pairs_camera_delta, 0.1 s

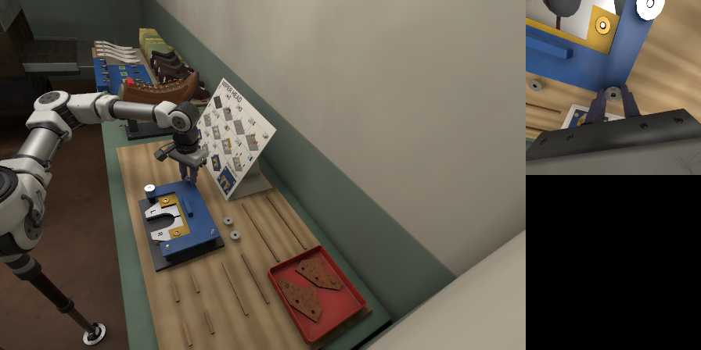R -242 10 800, -15 75 65, -87 -41 27, 27. Base. Camera 649, 15 -75 -65

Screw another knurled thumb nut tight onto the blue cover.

position x=+0 y=+1 z=-1 rotation rx=-2.9 ry=+15.0 rz=+12.9 grip=+15
